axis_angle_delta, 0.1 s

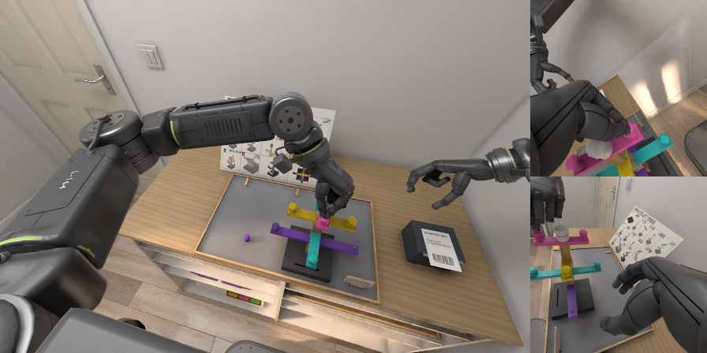R 493 -240 298, -38 32 -87, 65 76 0, 41, tips 12 12 104, 20 66 105, 6 66 105, -8 34 55, -18 33 50. L 386 -38 312, -23 0 -97, 2 100 0, 0, tips 13 -34 105, 14 -43 105, 5 -37 58, -8 -34 51, -18 -33 46. Base. Camera 130 19 672, 65 17 -74, 26 -97 0

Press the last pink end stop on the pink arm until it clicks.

right position: 0.0 0.0 0.0; gripper: 4.1; thumb: 0.0 -0.1 0.0; middle: 0.0 0.1 0.0; little: 0.0 0.0 0.0
left position: 0.0 0.0 0.3; thumb: 0.1 -1.0 -0.3; index: 0.2 1.0 -0.4; ring: 0.0 -0.1 0.0; little: 0.0 0.0 0.1
base: 0.0 0.0 0.0
